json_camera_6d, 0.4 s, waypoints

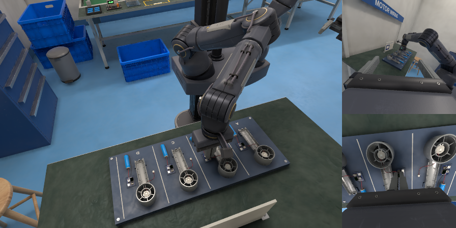R 125 131 629, 5 68 73, -95 25 -16, 4. L 571 -255 649, -75 55 -37, -66 -65 38, 110. Base. Camera 575, -6 -69 -72
{"right": {"position": [0.125, 0.131, 0.629], "rotation": [0.298, 0.691, -0.659, -0.953, 0.255, -0.164], "gripper": 0.004}, "left": {"position": [0.571, -0.255, 0.649], "rotation": [0.025, -0.528, -0.849, -0.662, -0.645, 0.382], "gripper": 0.110}, "base": [0.000, 0.000, 0.000]}

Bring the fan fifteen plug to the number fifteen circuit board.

{"right": {"position": [0.123, 0.127, 0.629], "rotation": [0.298, 0.691, -0.659, -0.953, 0.254, -0.164], "gripper": 0.014}, "left": {"position": [0.571, -0.256, 0.650], "rotation": [0.024, -0.529, -0.849, -0.662, -0.644, 0.383], "gripper": 0.110}, "base": [0.000, 0.000, 0.000]}
